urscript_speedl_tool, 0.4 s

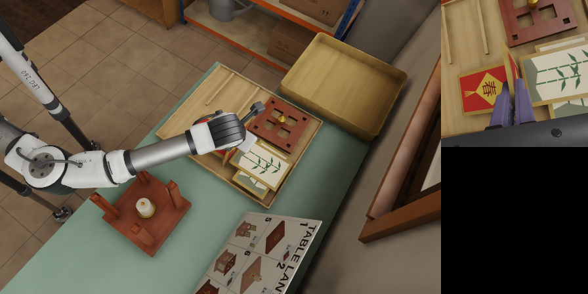R 81 722 403, 22 86 45, 82 8 -57, 4. Base. Camera 875, 4 89 45, 100 -4 0

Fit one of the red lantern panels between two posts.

speedl(in_tool([0.034, -0.006, -0.089, 0.00, 0.00, 0.00]), a=5)
rq_move(254)
set_base([0.000, 0.000, 0.000])
